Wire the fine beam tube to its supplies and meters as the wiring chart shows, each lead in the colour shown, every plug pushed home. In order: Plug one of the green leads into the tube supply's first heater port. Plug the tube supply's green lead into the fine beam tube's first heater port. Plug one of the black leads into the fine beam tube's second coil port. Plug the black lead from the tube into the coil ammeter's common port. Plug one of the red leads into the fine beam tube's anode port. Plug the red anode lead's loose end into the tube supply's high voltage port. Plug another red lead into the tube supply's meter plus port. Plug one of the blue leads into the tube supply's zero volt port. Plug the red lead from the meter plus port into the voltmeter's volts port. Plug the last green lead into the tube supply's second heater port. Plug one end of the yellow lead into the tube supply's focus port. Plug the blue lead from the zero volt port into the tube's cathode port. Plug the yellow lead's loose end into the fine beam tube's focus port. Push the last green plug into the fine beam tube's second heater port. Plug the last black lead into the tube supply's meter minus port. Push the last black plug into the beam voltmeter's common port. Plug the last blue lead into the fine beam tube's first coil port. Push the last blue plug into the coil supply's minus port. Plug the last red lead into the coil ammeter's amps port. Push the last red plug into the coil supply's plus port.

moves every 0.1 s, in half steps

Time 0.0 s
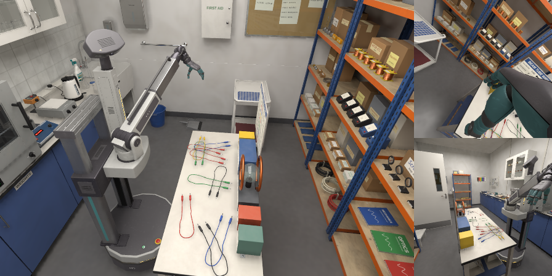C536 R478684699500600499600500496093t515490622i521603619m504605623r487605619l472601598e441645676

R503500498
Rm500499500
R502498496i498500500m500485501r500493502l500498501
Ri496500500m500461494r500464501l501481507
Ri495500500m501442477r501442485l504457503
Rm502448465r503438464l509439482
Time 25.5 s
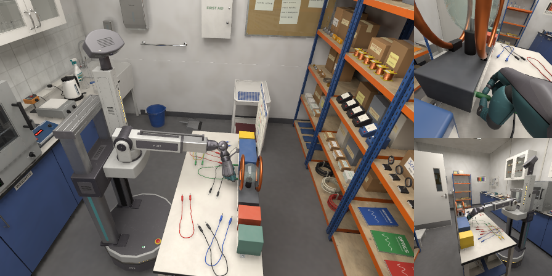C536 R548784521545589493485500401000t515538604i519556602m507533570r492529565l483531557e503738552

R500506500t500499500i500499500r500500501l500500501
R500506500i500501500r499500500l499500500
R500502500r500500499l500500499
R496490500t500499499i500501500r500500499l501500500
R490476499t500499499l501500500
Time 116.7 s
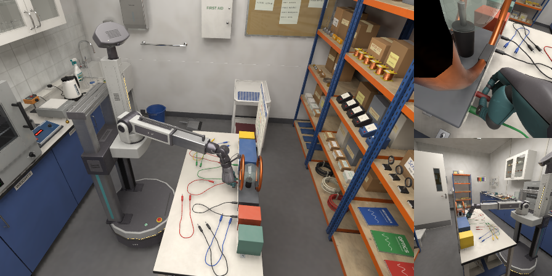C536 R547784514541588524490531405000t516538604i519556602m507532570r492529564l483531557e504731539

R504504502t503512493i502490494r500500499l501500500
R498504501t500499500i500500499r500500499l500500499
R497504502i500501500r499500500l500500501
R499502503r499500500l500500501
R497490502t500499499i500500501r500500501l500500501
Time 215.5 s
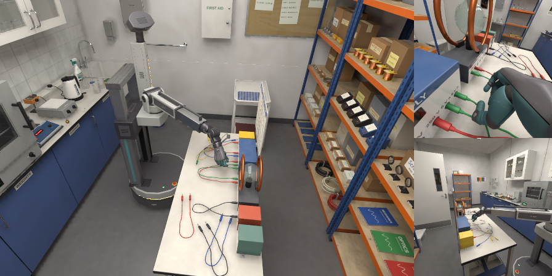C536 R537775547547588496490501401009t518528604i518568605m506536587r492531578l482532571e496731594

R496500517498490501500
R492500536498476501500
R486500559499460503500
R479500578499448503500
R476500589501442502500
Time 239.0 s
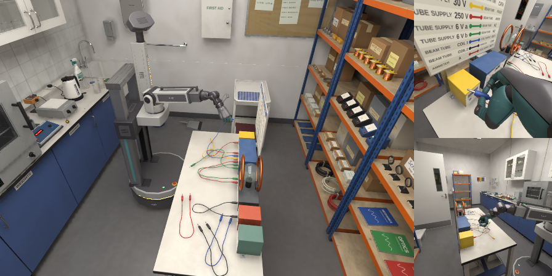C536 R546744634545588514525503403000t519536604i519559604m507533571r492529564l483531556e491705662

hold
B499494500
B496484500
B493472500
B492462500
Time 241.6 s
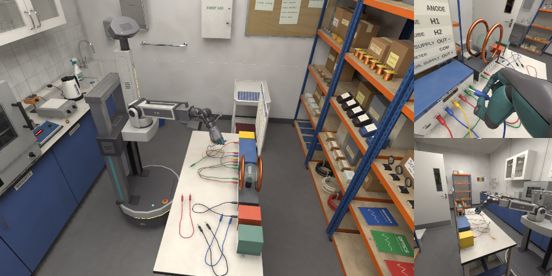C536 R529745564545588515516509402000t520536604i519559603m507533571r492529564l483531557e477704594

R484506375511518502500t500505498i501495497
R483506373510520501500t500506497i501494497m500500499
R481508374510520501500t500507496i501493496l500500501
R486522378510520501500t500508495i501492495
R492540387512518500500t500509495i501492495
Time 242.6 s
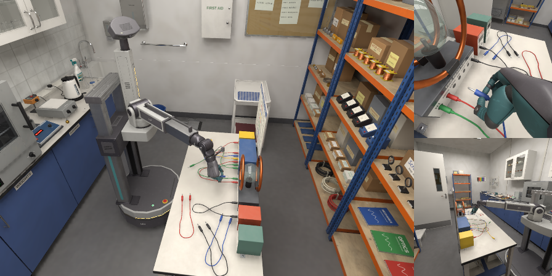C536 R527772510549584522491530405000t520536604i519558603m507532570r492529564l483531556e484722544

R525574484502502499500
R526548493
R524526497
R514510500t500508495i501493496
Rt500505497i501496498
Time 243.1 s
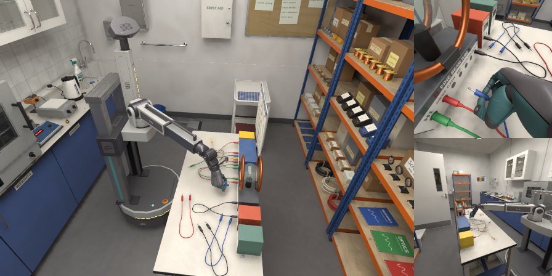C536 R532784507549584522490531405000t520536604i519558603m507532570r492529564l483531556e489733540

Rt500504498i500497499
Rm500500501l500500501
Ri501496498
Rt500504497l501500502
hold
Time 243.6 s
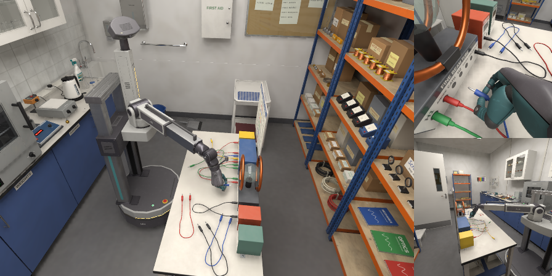C536 R532784508550584522490531405000t520536605i519559604m507532570r492529564l483531557e489733541

hold
hold
hold
hold
hold
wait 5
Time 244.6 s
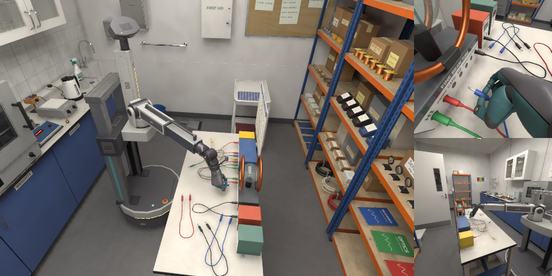C536 R532784508550584522490531405000t520536604i519559604m507532570r492529564l483531557e489733541

hold
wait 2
R514502500502496506500
R526502500500492512500
R532504498501492513500
R532504498500492512500
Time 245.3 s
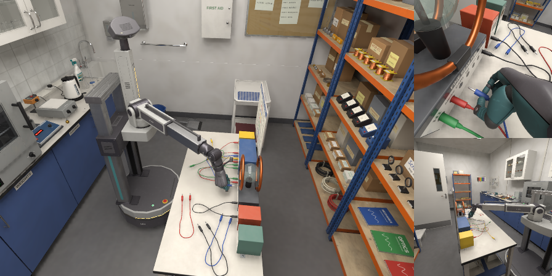C536 R536784508543587525492531405000t520536604i519559604m507532570r492529564l483531557e496732539

R527502497500496507500
R521500499
R514500500
R512500500500498500500
hold
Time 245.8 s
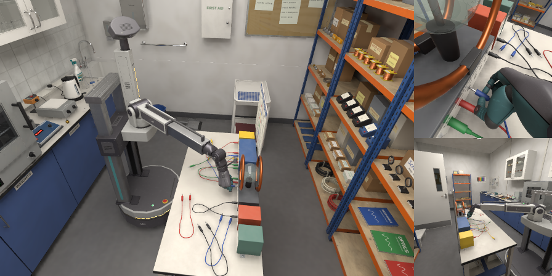C536 R541785507539588526494531405000t519536604i519559604m507532570r492529564l483531557e502731537

R503500501500500500500t500505498i501495497
R503500501t500506497i501494496l500500501
Rt500507497i501493496
Rt501508496i501492495
Ri502491495l501500500
Rt502509495m500500499
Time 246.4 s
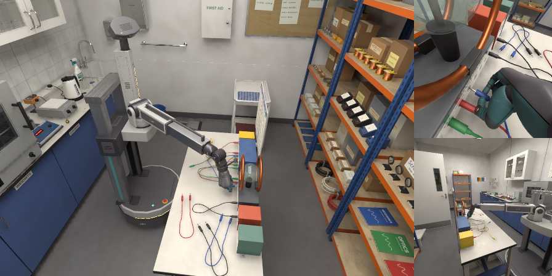C536 R541785507539588526493531405000t519536604i519558603m507532570r492529564l483531557e502731537

hold
hold
hold
R497500502
R488500503
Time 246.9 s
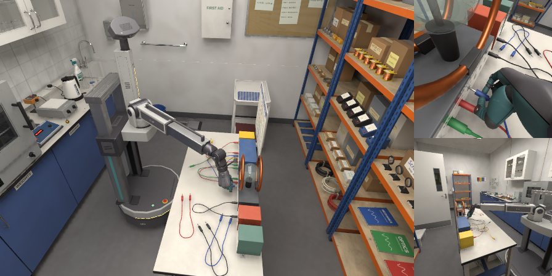C536 R541785507539588526493531405000t520536604i520558603m507532570r492529564l483531557e501731537

R485500503t500507496i500492495
R488500503t500504498i500495497
R494500502t500503499i500496498
Rm500500501l501500501
hold
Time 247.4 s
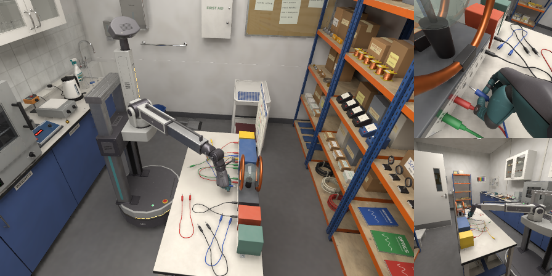C536 R538785507539588526493531405000t520536604i519559604m507532570r492529564l483531557e499731538

hold
hold
hold
hold
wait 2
R503496501500490507500
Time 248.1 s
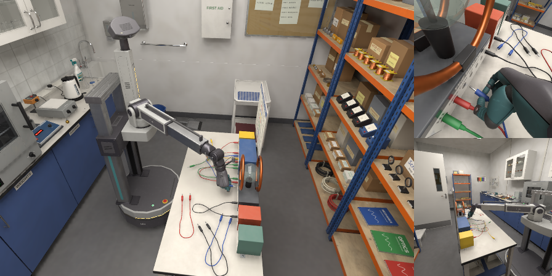C536 R538785507538589526494531405000t520536605i519559604m507532570r492529564l483531557e499731538

R504494500501484513500
R511496498502488511500
R516498499502494506500
R516498499
R513498499
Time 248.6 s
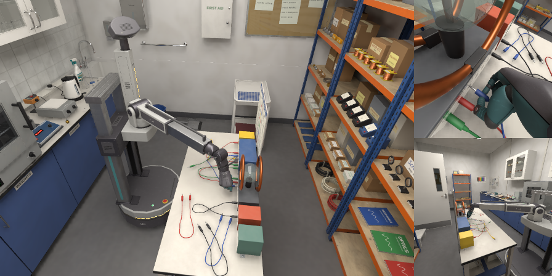C536 R541784507530591530499532405000t520536605i519559604m507532570r492529564l483531557e504729535

hold
Rt500505497m500500501
Rt500506497i501495497
Rt500507496i501494496m501500500
Ri501493495m500500499
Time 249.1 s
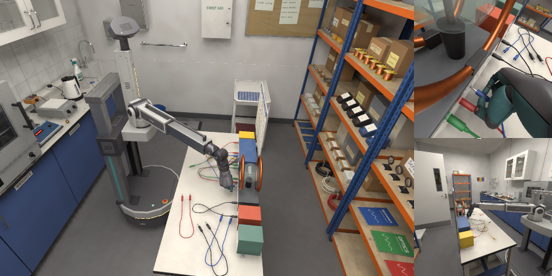C536 R541784507530591530499532405000t519536604i519558603m507532571r492529564l483531557e504729535

Rt501508495i502492495
Rt501509495i502491495
hold
Rt501510495
R504500502500498500500
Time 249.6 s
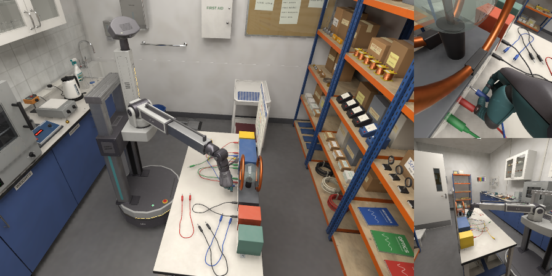C536 R541784507530590530499532405000t519537604i520558603m507532570r492529564l483531557e504729535

R501500502
R494500502
R488500503
R485500503t500507496i500493496
R487500501t500504498i500496498
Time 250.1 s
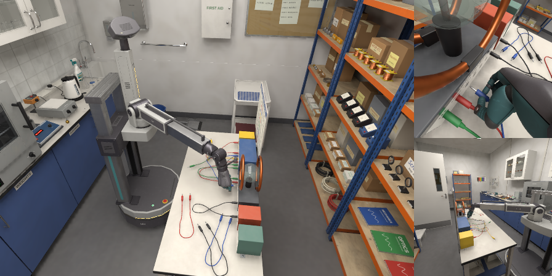C536 R539784507530590530500532405000t519536604i519558603m507532570r492529564l483531557e502729535

hold
Rm500500501
hold
hold
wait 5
R504494500501494509500
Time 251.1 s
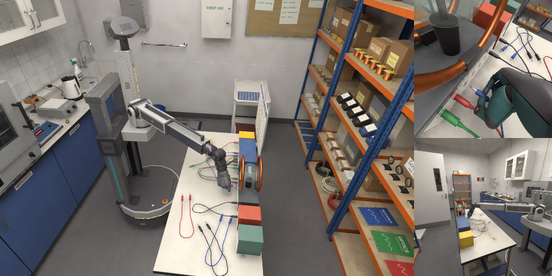C536 R538784507530590530500532405000t519536604i519558604m507532571r492529564l483531557e501729535

R506490498501488516500
R513492499501492513500
R518496498500496507500
R516498499
R512500500
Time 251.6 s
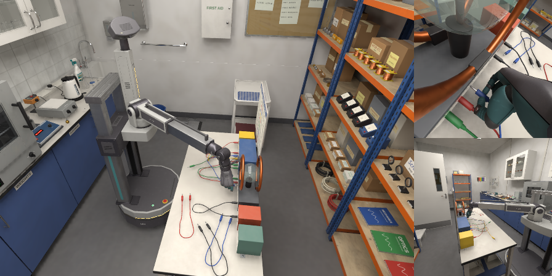C536 R540783507520593532503532405000t519536604i519558604m507532571r492529564l483531557e508727533

R508500502
Rt500505497i501495497
Rt501506497i501494497
Rt501507497i501493496
Rt501508496i501492495m500500499
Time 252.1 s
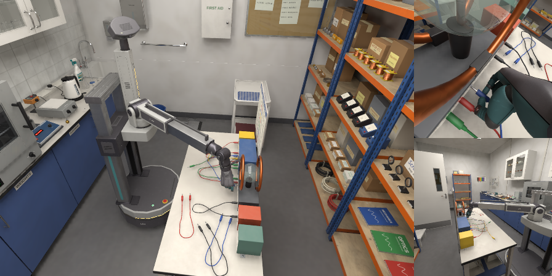C536 R541783507520592532503532405000t519536604i519558604m507532571r492529564l483531557e508727533

Rt501509495
Rt501510494i502491494
hold
Rt501510495
Ri502491495
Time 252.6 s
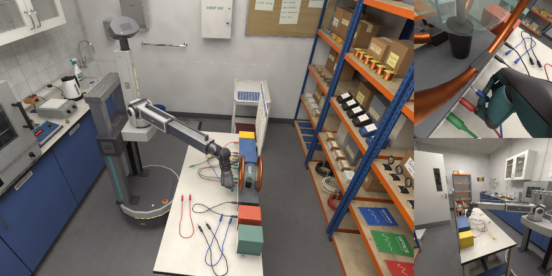C536 R541783507521592532503532405000t519537604i519558603m507532570r492529564l483531557e508727533

R501500502
R494500502
R488500503
R485500502t501507496i500493496
R489500502t501504498i500496498
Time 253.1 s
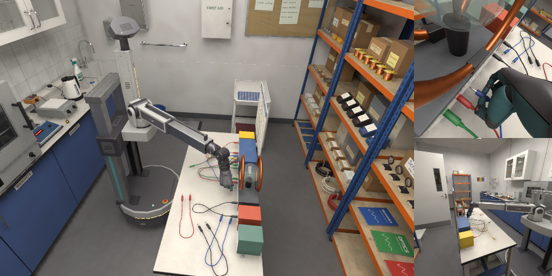C536 R539783507520593532503532405000t519537604i520558603m507532570r492529564l483531557e506727534

hold
Rm500500501
hold
hold
hold
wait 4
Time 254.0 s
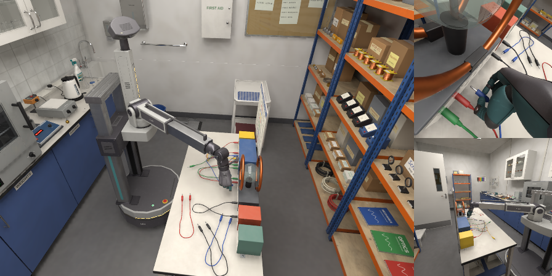C536 R538783507520593532503532405000t519536604i519558604m507532571r492529564l483531557e505727534

R508502497501498502500
R517506496500496504500
R518504498500496504500
R513500499
Rt501505497i501495497
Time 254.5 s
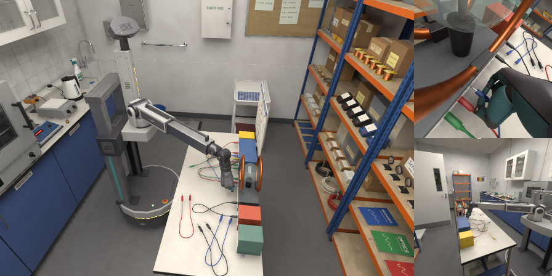C536 R541783506518593533505533406000t519536604i519558604m507532571r492529564l483531557e508727532

R506500501
Rt501506497i501494496
Rt501507497i501493496
Rt501508496i501492495m500500499
Rt501510495
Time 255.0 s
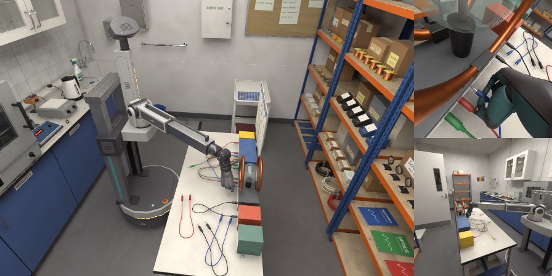C536 R541783506518593533505533406000t519536604i519558603m507532570r492529564l483531557e508727532

Ri502491495
hold
Rt501510495
hold
R504500502
R495500503
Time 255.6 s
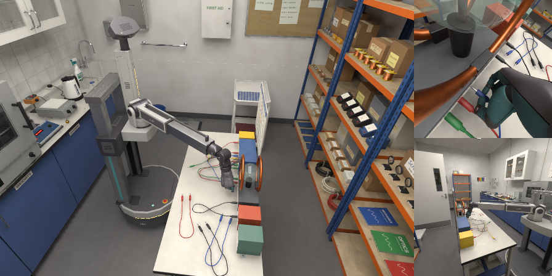C536 R541783506518593533505533406000t519537604i520558603m507532570r492529564l483531557e508727532

R489500505
R487500501t501508495i501493495
R488498500t501505497i500495497l501500500
Ri500496498
Rm500500501l500500501
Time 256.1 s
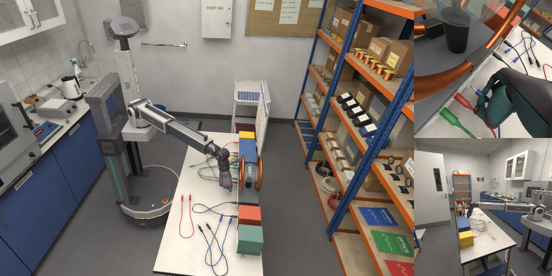C536 R538783507517593533505533406000t520536604i519558603m507532570r492529564l483531557e506727533

hold
hold
hold
hold
hold
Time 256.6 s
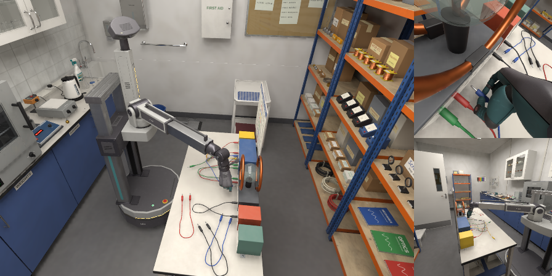C536 R538783507517593533505533406000t520536604i519558604m507532571r492529564l482531557e506727533

hold
hold
R504498502499496503500
R509498503499492503500
R511498502
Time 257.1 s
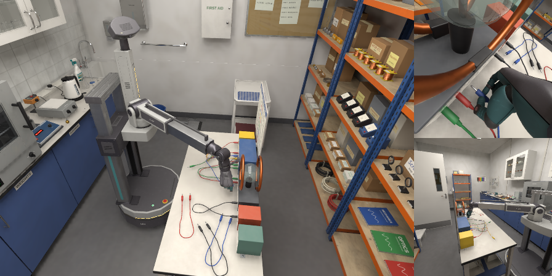C536 R539783507515593533507533406000t520536604i519558604m507532571r492529564l482531557e507727533

R511500502500496500500
R513500499
R514500496t498505497l501500501
R511500498t498506497i501494497
Rt498505497i501495497
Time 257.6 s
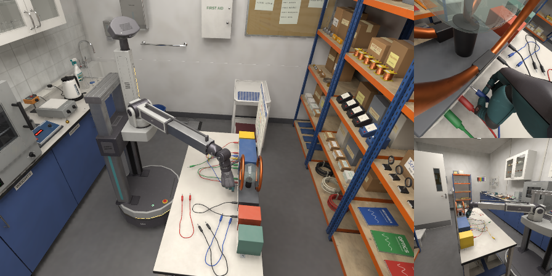C536 R541783506516593533510532406000t519537604i519558604m507532571r492529564l483531557e508727532

Rt500506497i501494497l501500500
Rt500507496i501493496m500500499
Rt501508496i501492495
Rt501509495i502491495
Rt502510494i502491494
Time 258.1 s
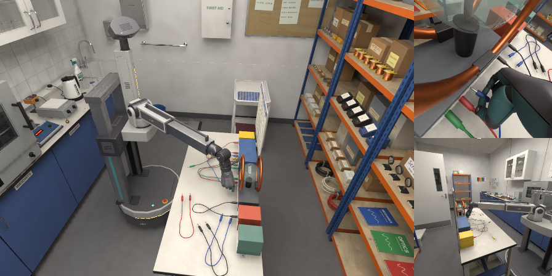C536 R541783506517593534510532406000t518537604i519558604m507532570r492529564l483531557e508727532

Rt502510495
hold
R501500502i502491495
R494500502
R489500502
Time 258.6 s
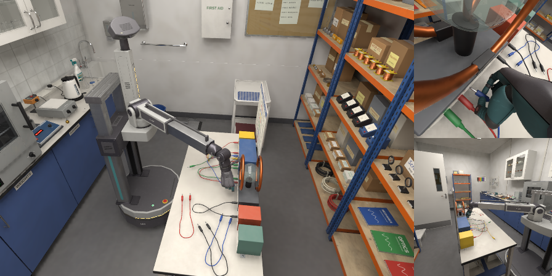C536 R540783507515593534509533406000t519537604i520558604m507532570r492529564l483531557e508727532

R487498501500502504500t501508495i500492495
R489498502t501505497i500495497
R496500500499500503500t501504498i500496498
Rm500500501
Rl501500501
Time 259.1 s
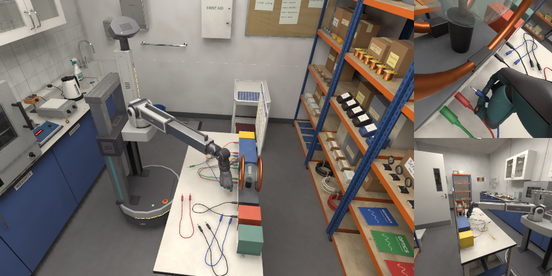C536 R538783507514593534508533406000t519536604i519558604m507532570r492529564l483531557e507727532

hold
hold
hold
hold
hold
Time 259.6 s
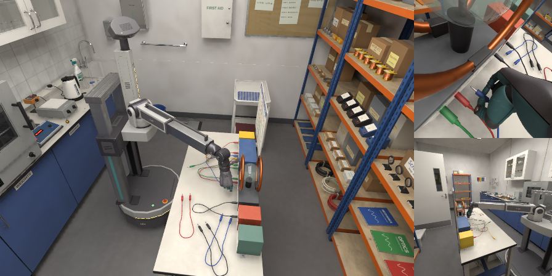C536 R538783507514593534508533406000t519536604i519558604m507532570r492529564l483531557e507727532

R501498502
R505494504500506500500
R507490507500510500500
R509492506
R511496502500502500500
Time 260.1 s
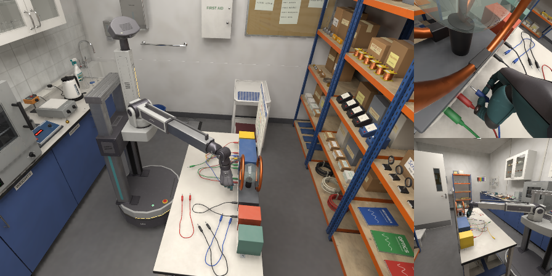C536 R539782508516593533504533406000t519536604i519558604m507532570r492529564l483531557e508726533

R516498499
R519500497t501506497
R515500497i501494497
Rt501508496i501493496
hold
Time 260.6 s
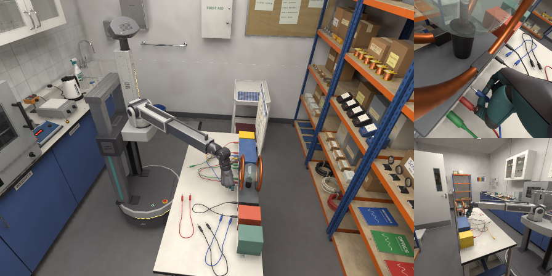C536 R541782507519593532506532405000t519537604i519558604m507532570r492529564l483531557e508726533

R510498501t501510495i501492495
Ri502491494m500500499
Rt500510494
hold
hold
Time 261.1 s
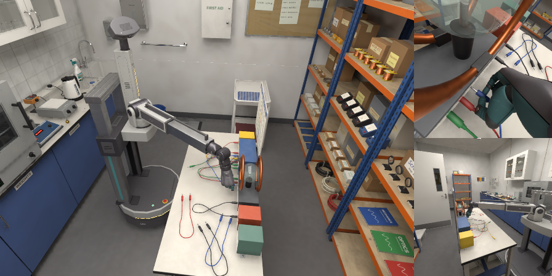C536 R541782507520593532506532405000t518537604i519558604m507532570r492529564l483531557e508726533

hold
hold
hold
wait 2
R492496503502506503500
R474494505502508496500t501509495i502492495l501500500
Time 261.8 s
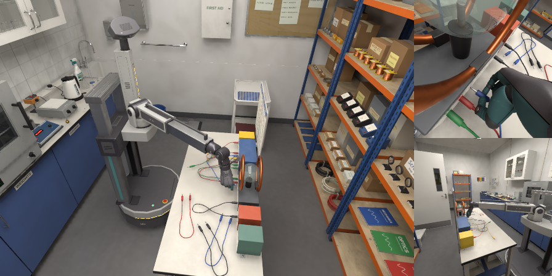C536 R540781507522592532505532405000t518537604i519558604m507532570r492529564l483531557e506726534

R459492503502510489500t500507496i501494496
R452494502499514484500t500504498i500496498
R449502495490530485500t500503498i500497498m500501502l501500502
R450510489481546489500m500501503r499501500
R455512486473554491500m500501503r499501501l501501503
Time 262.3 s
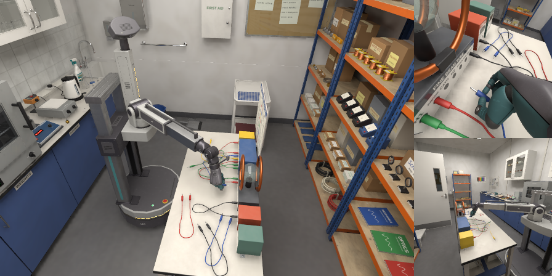C536 R528781506540590519487526404000t518537604i519559604m507533571r492529564l483530557e491729541

R457514485469556496500t501504498i501495498m500500502r499500500
R460518483471554499500t501505497i501494497m500500499r500500498l500500501
R466518484474548500500t501506497
R479524492482532502500t501507496i501493496m500500498l501500499
R490528499489516502500t501508496
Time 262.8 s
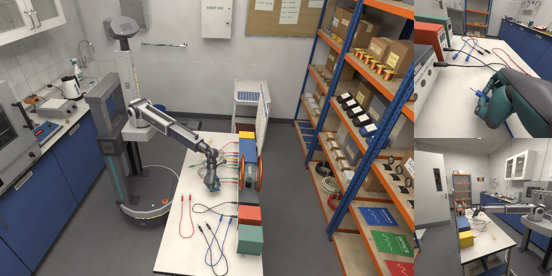C536 R518787500541589478446504416000t518537604i519558604m507533571r492529565l483531558e491739552

R498528504496508500500t501506497i501494497
R502524506t501504498i501496498
R502514503t500503499i500497499m500500501l501500502
Rm500500503r499500501l501500503
hold
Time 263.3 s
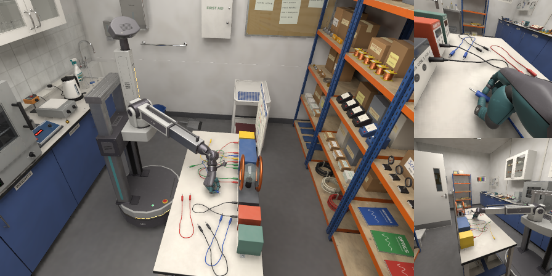C536 R518791501540588476444503417000t518536604i519559604m507533572r492529565l483531558e492744553

Rm500500503r499500501l501500503
Rt500503498i500497498l500500502
Rt500501500i500499500m500500499r500500499l501500500
Rt500499500i500501500l500500499
Ri500502501
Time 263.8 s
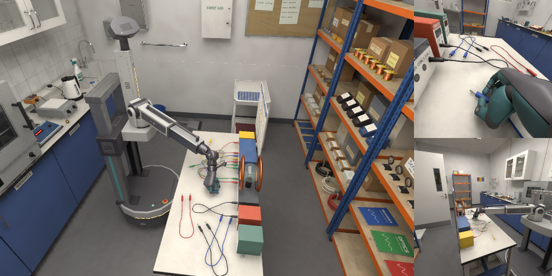C536 R518791501540588476444503417000t518536604i519558604m507533573r492529566l482530559e492744553

Rt500498500
Rt500498500i499502501
Rt500496500i499503500
Rt500495501i499505500m500501503r500500503l501500502
Rt500496500m500500506r500501507l500501505
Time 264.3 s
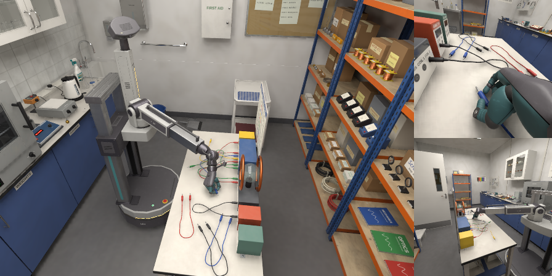C536 R518791501540588476444503417002t518531605i518563605m507533574r492529567l482530559e492744553

Rm500501505l500501505
Rt499500499m499500507r499502505
Rm499500506r499501506l500501506
R500502500m499501506l500501506
R498506504m500501503l500501506
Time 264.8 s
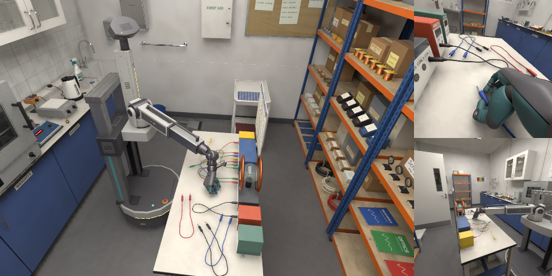C536 R518791501540588476444503417004t517531604i518565605m506533583r491531577l482532568e492744553

R494508506m500501502l500501502
R496512505m500501502l500500502
R498518501
R501516502500500500500m500501502
Rt500503500i500498501m500502502
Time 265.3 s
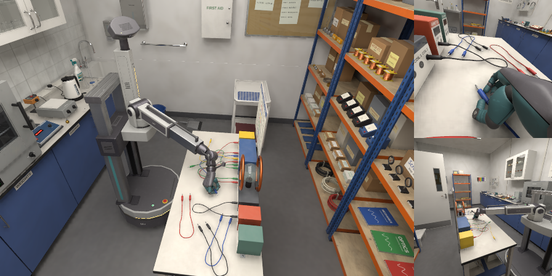C536 R517792501540588476444503417003t519531603i519563603m506535586r491531578l482532570e491745554

R503514501t499505501i500497502
hold
Rt498500501i499502502
Rt499503499i500499500m500500498r500500498l501500499
Rt499507497i501495498m500498496r500499496l501500497
